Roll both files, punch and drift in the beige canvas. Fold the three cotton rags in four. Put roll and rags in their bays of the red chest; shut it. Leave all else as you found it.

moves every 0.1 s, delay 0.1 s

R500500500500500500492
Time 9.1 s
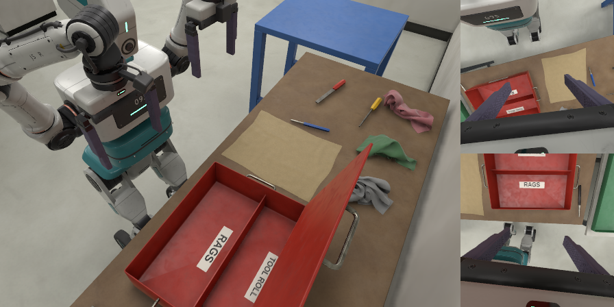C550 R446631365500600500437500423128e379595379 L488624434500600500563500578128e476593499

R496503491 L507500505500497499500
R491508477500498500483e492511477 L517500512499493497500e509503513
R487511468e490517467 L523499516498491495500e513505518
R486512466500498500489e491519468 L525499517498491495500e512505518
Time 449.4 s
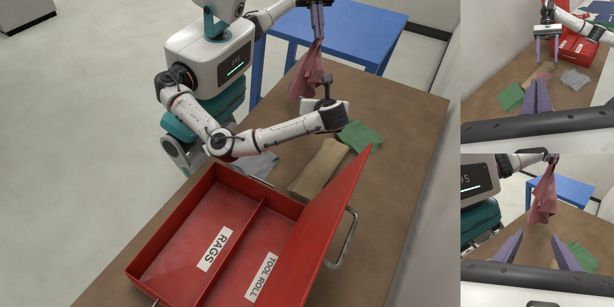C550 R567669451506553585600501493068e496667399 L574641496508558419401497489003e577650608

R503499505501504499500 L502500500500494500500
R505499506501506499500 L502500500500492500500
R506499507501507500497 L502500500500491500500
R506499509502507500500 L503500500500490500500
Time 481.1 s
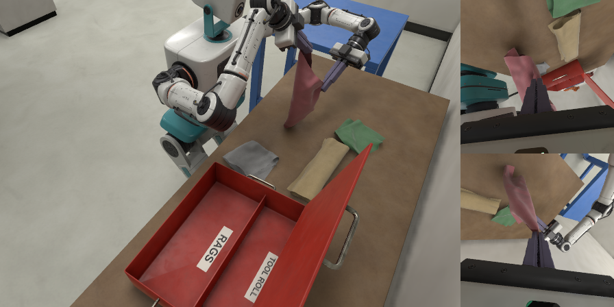C550 R561637474561571535506453588002e490637401 L584683483442560445556481419002e592660586

R498505490487495497500 L513485505499493489500e493490514
R499505489486494497500 L512484505499493488500e493487512
R499505489486494496500 L512483505499493488500
R499505489486494496500 L512481505499493489500
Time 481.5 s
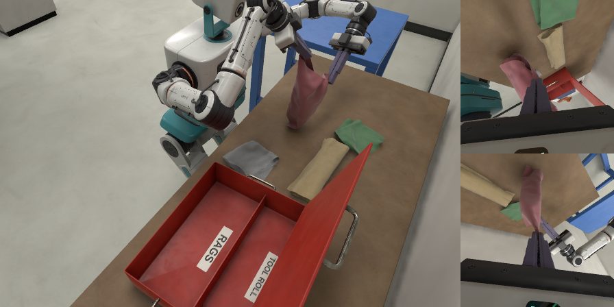C550 R561640469562574525495472596002e489636401 L589676485459568439560470426002e589656591

R499505489486494496500 L512481505499493489500
R500505489486495496500 L511482505499494489500
R500504490487495496500 L510482505499494488500
R501504491487494497500 L508483504499493488500
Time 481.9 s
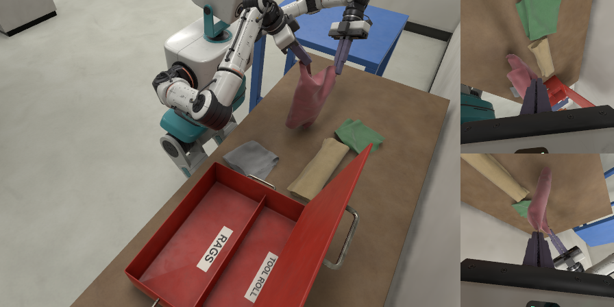C550 R560642465565574516486491599002e487635400 L594669487476572435561460432002e587652594

R501504492486494497500 L507484503499493489500
R501504494488496499500 L506486502500493490500
R501503494490497501500 L504487503502493492500
R501503494490497501500 L503487503503494493500
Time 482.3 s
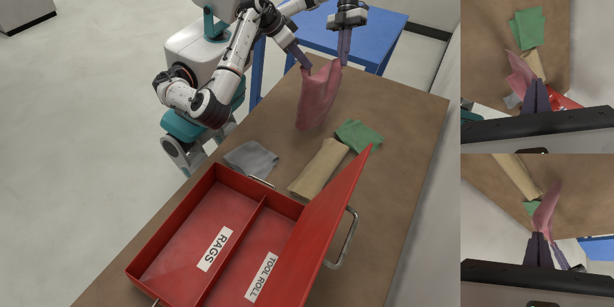C550 R561644461567574506477513596002e487634400 L598661489498574433560447440002e585650596

R501504494490497501500 L503487503503494492500
R501504495490497502500e500492504 L503487503503494492500
R501503495490498502500 L503487503503494492500
R501503495490498502500 L502489503503494492500
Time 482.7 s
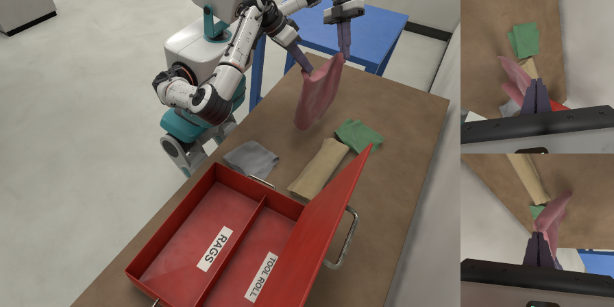C550 R561645458565576497472527592002e487632402 L599655490513577437559443443002e585645595

R501503495490497502500 L502490504503493492500
R501502496490497501500 L502490503503493492500
R501501496490497501500e497489505 L501490503504494493500
R501502496490497502500e493485506 L502492503504494493500
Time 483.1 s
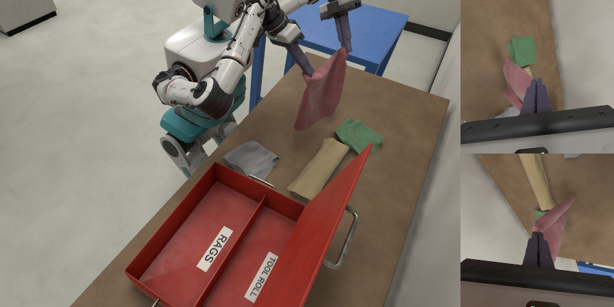C550 R562646456564576488468540586002e488629404 L600650492529577443557438446002e585640592

R500501497491498502500e495488506 L503494503503494493500e497488496
R500501499495499501500 L501497501501496495500
R500500500498499500500 L500498500
hold
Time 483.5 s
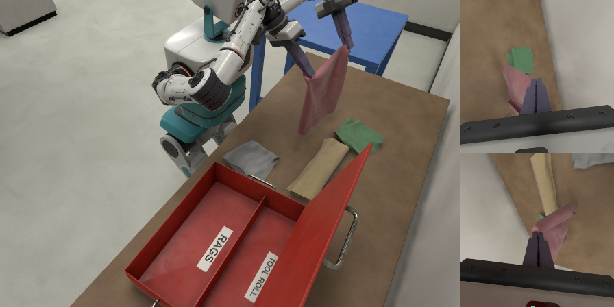C550 R562647455562576481464549579002e487624407 L601647493540576449556435448002e584636590

hold
hold
hold
hold
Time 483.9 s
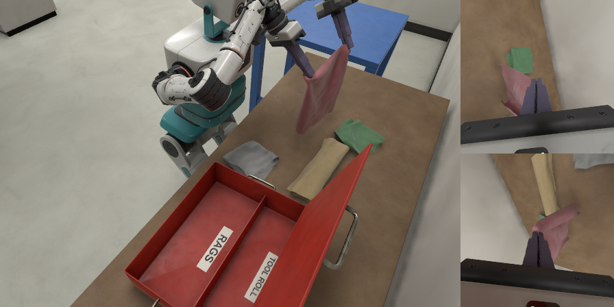C550 R562647455563576481464550579002e487624407 L601647493540576449556435448002e584636590

hold
hold
hold
hold
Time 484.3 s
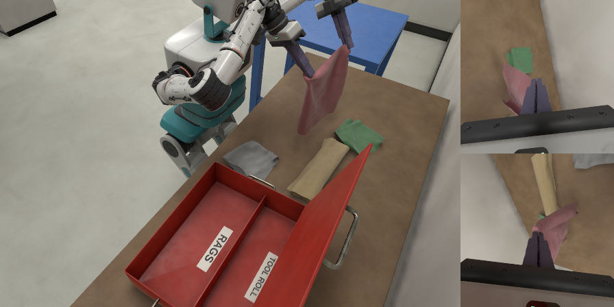C550 R562647455563576481464550579002e487624406 L601647493540576449556435448002e584636590

hold
hold
hold
hold
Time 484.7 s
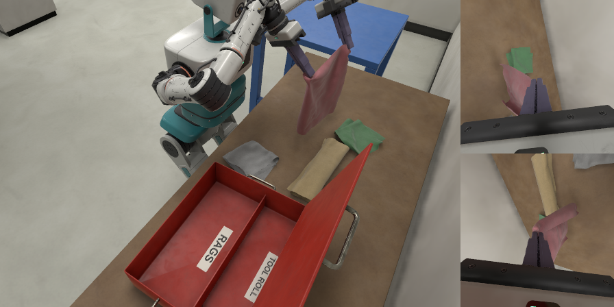C550 R562647455563576481464550579002e487624406 L601647493540576449556435448002e584636590

hold
hold
hold
hold
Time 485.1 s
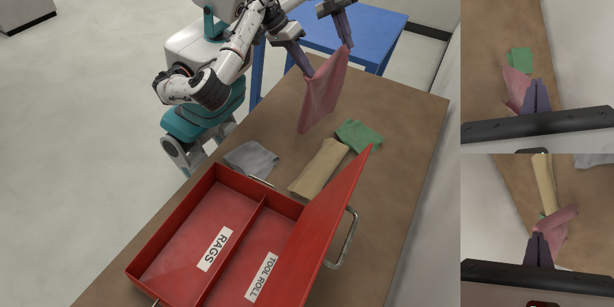C550 R562647455563576481464550579002e487624406 L601647493540576449556435448002e584636590

R499505502502500500500 L500497499504503495500
R498509505504500499500 L500494498508505490500
R497512507505499499500 L499492496510506488500
R496514508505499499500 L499491496510506488500
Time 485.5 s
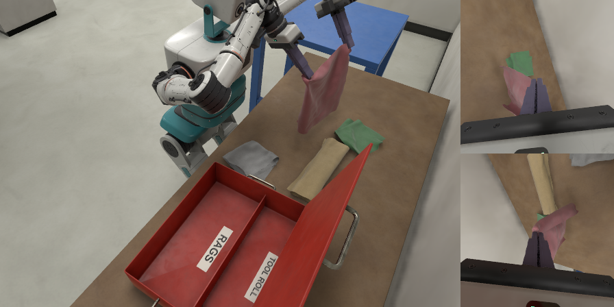C550 R561650457563576484464547581002e487626405 L601646492545576453547435440002e584634588

R496515508505499499500 L499490495509506488500
R497515508504499499500 L499490495509506488500
R497515508504499500500 L499490495509506488500
R498516508505499500500 L499490494509506488500
